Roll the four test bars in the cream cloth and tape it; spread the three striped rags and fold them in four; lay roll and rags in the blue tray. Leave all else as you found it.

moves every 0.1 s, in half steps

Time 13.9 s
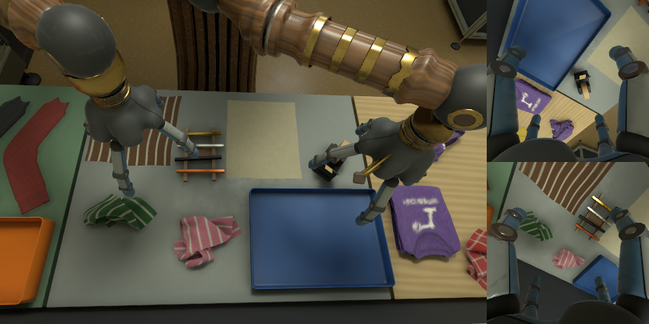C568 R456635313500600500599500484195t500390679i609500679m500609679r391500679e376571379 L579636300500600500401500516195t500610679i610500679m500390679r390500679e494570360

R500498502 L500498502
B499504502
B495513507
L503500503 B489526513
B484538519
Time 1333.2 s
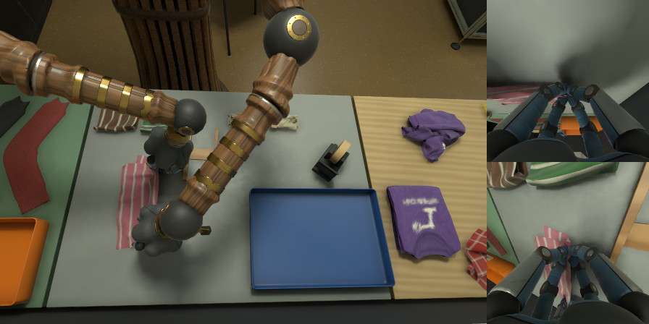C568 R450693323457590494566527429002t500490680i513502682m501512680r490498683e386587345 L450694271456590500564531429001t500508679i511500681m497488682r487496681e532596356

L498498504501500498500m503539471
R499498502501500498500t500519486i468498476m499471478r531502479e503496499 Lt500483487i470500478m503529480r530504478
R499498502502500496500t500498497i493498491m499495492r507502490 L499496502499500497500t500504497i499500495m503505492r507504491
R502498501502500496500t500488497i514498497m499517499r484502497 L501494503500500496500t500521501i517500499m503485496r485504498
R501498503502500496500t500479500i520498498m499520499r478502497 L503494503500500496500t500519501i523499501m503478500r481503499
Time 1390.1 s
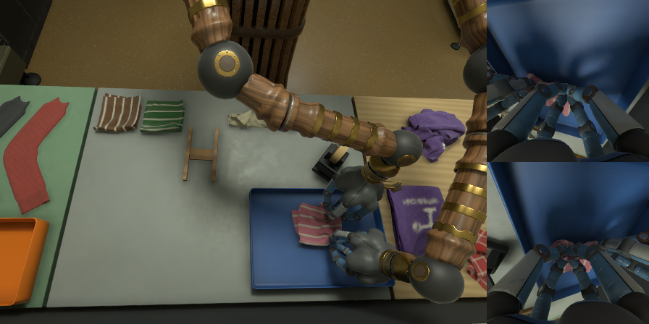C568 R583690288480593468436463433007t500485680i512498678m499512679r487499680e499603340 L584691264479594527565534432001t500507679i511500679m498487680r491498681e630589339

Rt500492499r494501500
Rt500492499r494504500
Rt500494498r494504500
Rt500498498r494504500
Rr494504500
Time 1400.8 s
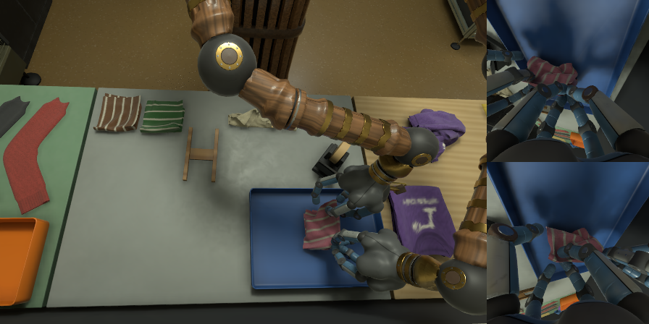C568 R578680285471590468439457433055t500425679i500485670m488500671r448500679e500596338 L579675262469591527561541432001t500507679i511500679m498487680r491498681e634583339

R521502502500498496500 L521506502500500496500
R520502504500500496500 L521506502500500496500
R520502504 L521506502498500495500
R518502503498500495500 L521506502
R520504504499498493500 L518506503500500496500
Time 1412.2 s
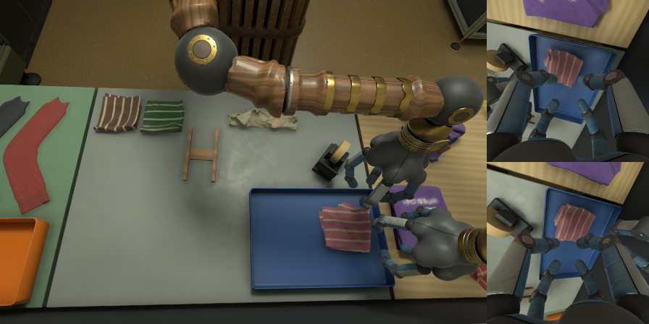C568 R591654296496596473449475417052t500464679i536500679m500536679r464500679e492589332 L603655266488598514583518447061t500541679i541500679m500460679r460500679e655566348

R452480521508486501500 L488476523497486497500
R451492523506480500500e447500491 L484484524499482497500
R447498523506476500500 L479490524501476498500
R442500526506476500500 L473494528500476500500
R438502529506476500500 L470494531500478500500e507500505
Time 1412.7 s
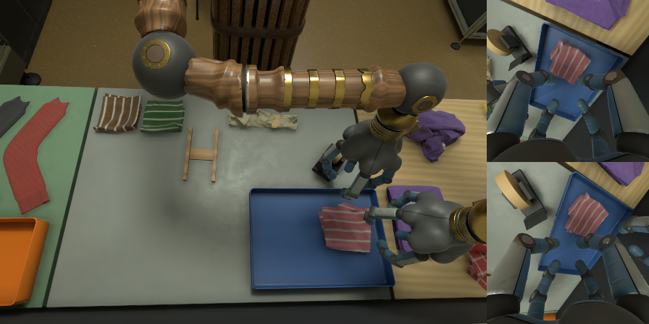C568 R579652301501597477465479409052t500464679i536500679m500536679r464500679e475590330 L598652271488599511591515462061t500541679i541500679m500460679r460500679e661564352

R433502531506476500500 L466494536501478498500e505498504
R431502532506476500500 L459494537501478498500e500500500
R426504532506478500500 L454496537500480500500e500502500
R423506535506480500500 L452496538500482500500e497500497
R422506537506480500500 L448494541502482501500
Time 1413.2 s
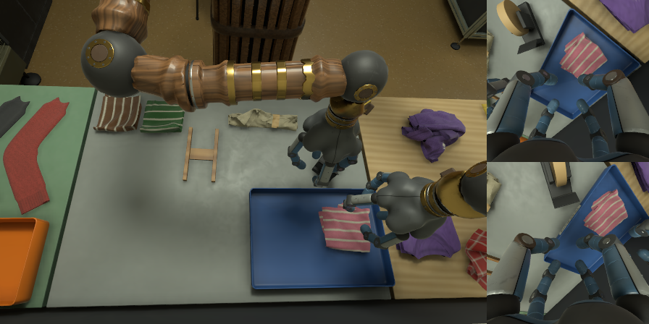C568 R558654311506598483488484402052t500464679i536500679m500536679r464500679e453594333 L586651282488599508598514483061t500541679i541500679m500460679r460500679e663562353

R420504536506480502500e421506519 L446494542502482501500
R417506537506480502500e420502521 L444496542501482498500
R417506537506480500500e418504526 L443496543501482498500
R419508540506480500500e418506531 L440496545500482500500
R419508540506480502500e421502534 L440496545500482500500
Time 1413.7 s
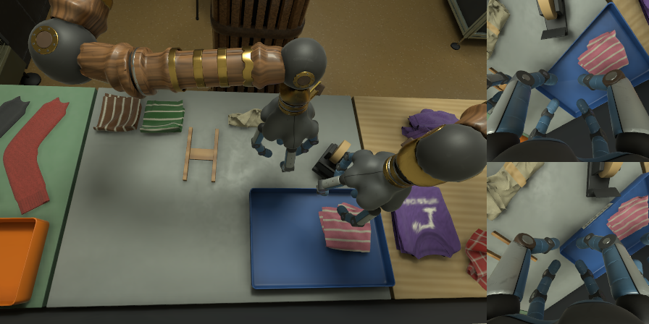C568 R538655320509599487505487401052t500464679i536500679m500536679r464500679e429596340 L572650292487599506599513499061t500541679i541500679m500460679r460500679e662562352

R419508538506480502500e422500537 L442498545502482501500
R419508538506480500500e420498541 L445498544500482500500
R421508539506480500500e424496542 L445500544501482498500
R424508538506480500500e428492544 L447498545501482498500
R426510538504482502500e431490545 L449498546500482500500
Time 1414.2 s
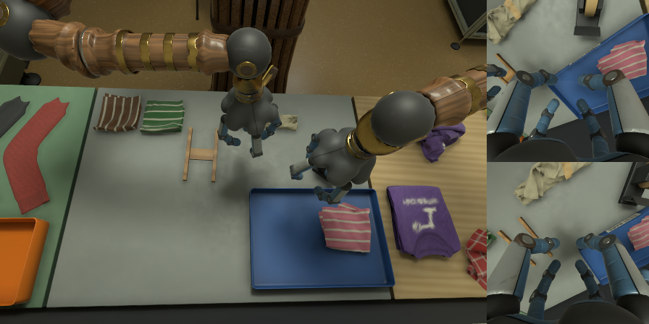C568 R515658332511599494526491404052t500464679i536500679m500536679r464500679e407595352 L556650305488599504598512518061t500541679i541500679m500460679r460500679e657562348

R425510540503486503500 L449500546502484501500
R421512543502488505500 L448502548503484499500
R418514546500488504500 L445504549503484499500
R415516549501488503500e429480566 L442506552500486500500
R414518551503488503500 L444506552500488500500
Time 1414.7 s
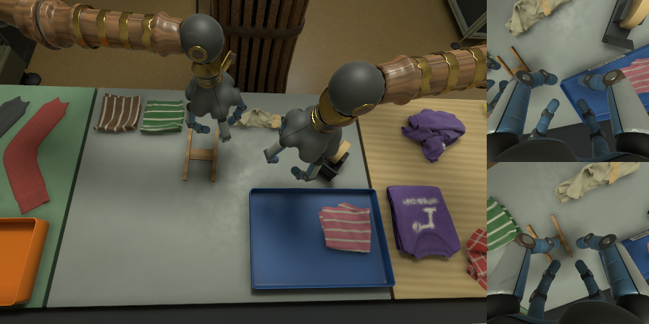C568 R493662344509599495538492408052t500464679i536500679m500536679r464500679e388592369 L541652317488599503594511533061t500541679i541500679m500460679r460500679e650565344

R414520551502488505500 L444508552500488500500e460512477
R417522550500488504500 L444510552502486501500e455514477
R418522551501488503500 L443510554502486501500e455516477
R418522551503488503500 L445510555500486500500
R424524548503486503500 L446512551501484498500
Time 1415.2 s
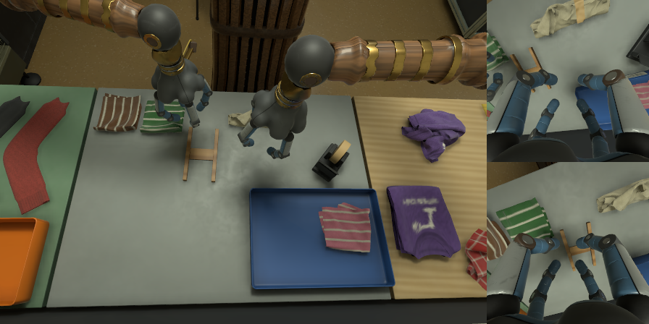C568 R470669357507600497549494413052t500464679i536500679m500536679r464500679e370585392 L525654331488599502589510545061t500541679i541500679m500460679r460500679e638569337

R429524546500486504500 L449512550501484498500
R435526542500486504500 L451512549500484500500
R441524538502484505500 L454512548502482501500
R449524533502482505500 L457512545502480501500
R457526530502482505500 L459514541500478500500e451520488
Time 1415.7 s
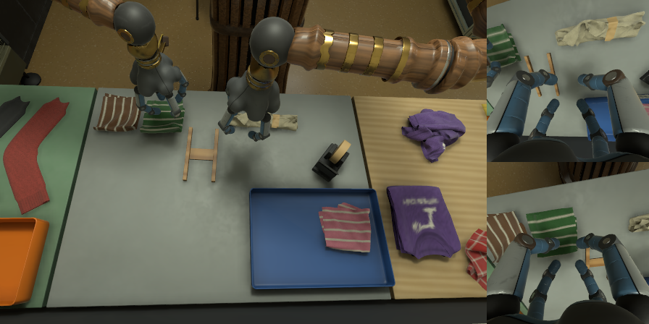C568 R453676368503600499562497422052t500464679i536500679m500536679r464500679e361576410 L512658344489599501579509560061t500541679i541500679m500460679r460500679e624576333

R466526525502480505500 L462514538501476498500
R475524518500480504500 L466512536501476498500
R484528513501486503500 L468512534500484500500
R490530509 L472514532500496500500
R492532510 L474516530
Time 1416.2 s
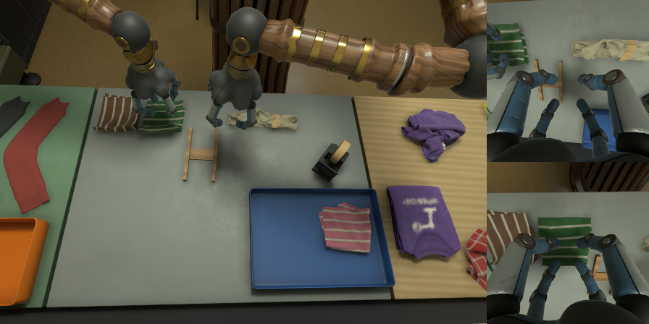C568 R447684371501600500571499430052t500464679i536500679m500536679r464500679e360573413 L503662352490600500570507571061t500541679i541500679m500460679r460500679e611582331

R494532508 L476516527501500498500
R497528507 L482514523
R498520504 L489510517
R499510502 L496506509
R501502503
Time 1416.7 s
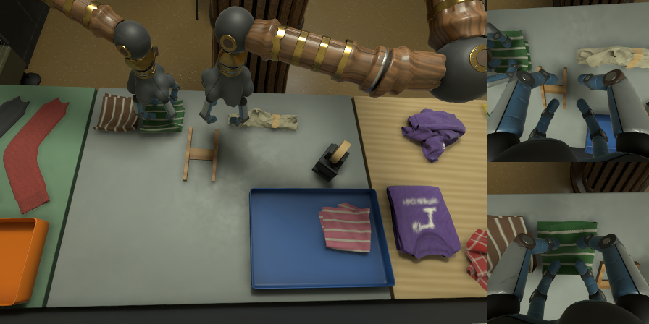C568 R446690372501600500571499430052t500464679i536500679m500536679r464500679e361577415 L499666357491600500570506571061t500541679i541500679m500460679r460500679e605585331

hold
L501498503
hold
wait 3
R504498502 L504500502
R506498500 L506500500
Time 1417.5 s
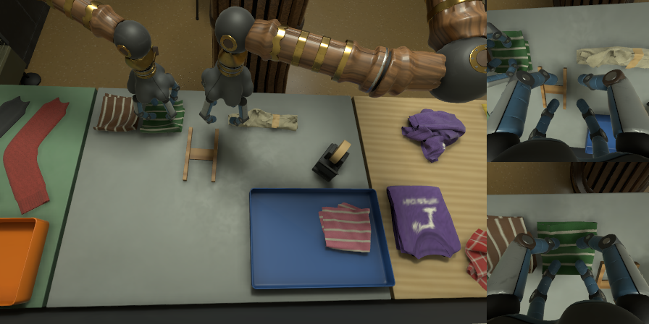C568 R446690372501600500571499430052t500464679i536500679m500536679r464500679e361577415 L499666357491600500570506571061t500541679i541500679m500460679r460500679e605585331

L506500500
hold
hold
R501500503
R502508501e503504493
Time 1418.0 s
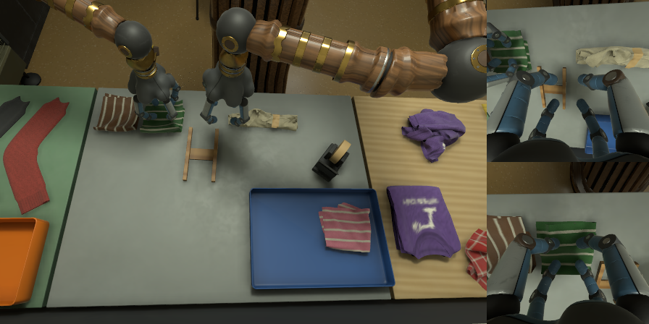C568 R446691372501600500571499430052t500464679i536500679m500536679r464500679e361577415 L499666356491600500570506571061t500541679i541500679m500460679r460500679e606585331

R503516499e503508493
R503520499497500501500e503514497
R502520501e505516498
R502514501e501508498
R502508501
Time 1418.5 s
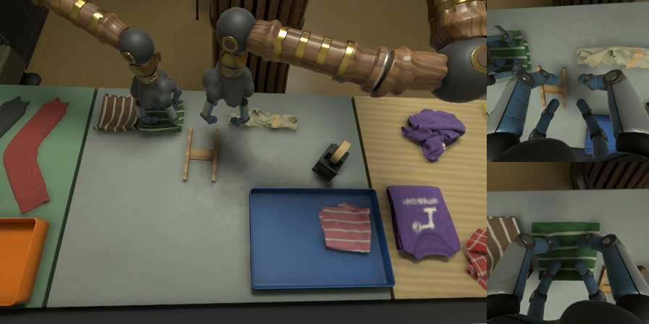C568 R447695371501600499571499429052t500464679i536500679m500536679r464500679e362580414 L499666356491600500570506571061t500541679i541500679m500460679r460500679e606585331

R502506501
R503504503
R501502503
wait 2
R502502510
R506502518
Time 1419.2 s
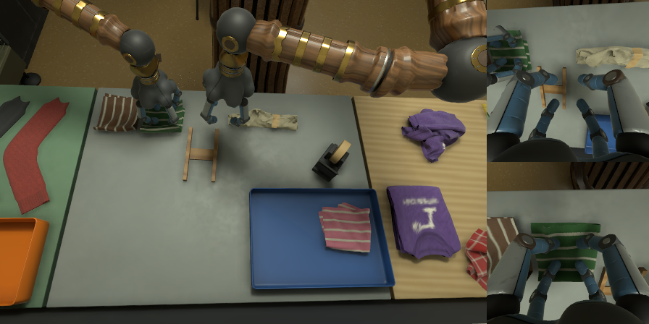C568 R447696372501600499571499430051t500465678i535500679m500536679r464500679e362581414 L499666356491600500570506571061t500541679i541500679m500460679r460500679e605585331

R509500525t500499501
R511500526
R512502524t500498501
R512502522
R516500518
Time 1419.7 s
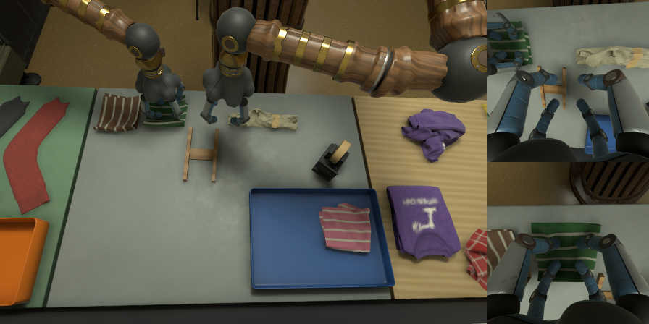C568 R449696378501600499571499430051t500465679i535500679m500536679r464500679e362583417 L499666356491600500570506571061t500541679i541500679m500460679r460500679e605585331

R522502516
R526502511
R528500510
R530502510i502500500
R531502509
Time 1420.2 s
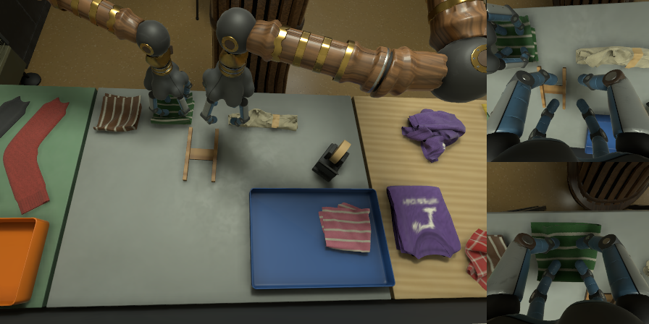C568 R455696380501600499571499430052t500464679i535500679m500536679r464500679e364589415 L499666356491600500570506571061t500541679i541500679m500460679r460500679e605585331

R527500507i502500501
R522500505
hold
R506502502
hold
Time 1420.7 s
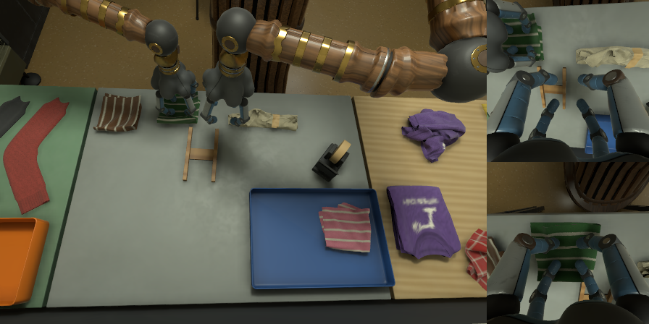C568 R460696381501600499571499430052t500464679i536500679m500536679r464500679e366592413 L499666356491600500570506571061t500541679i541500679m500460679r460500679e605585331

hold
R499494502t500496500i504500500m500503500r497500500 L500502506t500498500i498500500m500502500r501500500
R499484502t500495500i505500500 L497506512t500496499i494500498m500506498r504500499
R497476501t500497500i503500500 L493508517t500499500i498500500m500501500r501500500
R497474501t500500499 L490510518498500499500e479502498
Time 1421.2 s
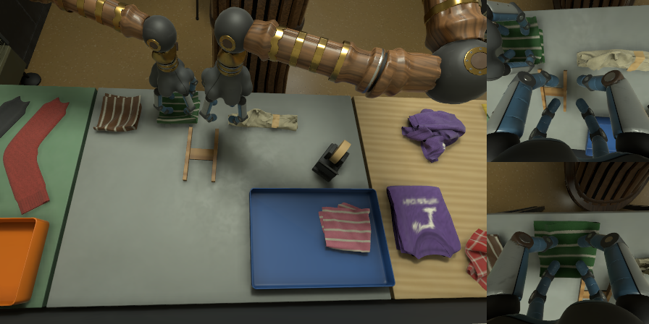C568 R459693381501600499571499430059t500460679i540500679m500539679r461500679e365590413 L498667359491600500570506571056t500538679i538500678m500463678r462500678e604587331

R497476501t500501500i499500500 L488512519
R494480500t500501500 L485512520
R487484495 L484514522
R482488492 L482518523500498500500
R474490489 L477520523
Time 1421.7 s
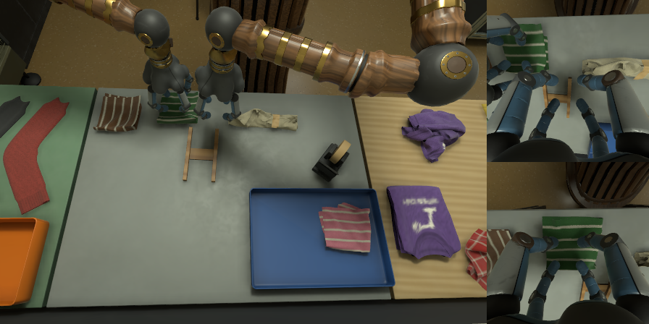C568 R455688379501600499571499429058t500461679i539500679m500539679r461500679e363585414 L493672364492600499570506572058t500539679i539500679m500461679r461500678e597589331

R465492485 L475520524500498500500
R461492484 L473522523
R461494484 L473524523499498502500
R467496486 L476524520e472516506
R474496489 L479524519501498503500e472512506
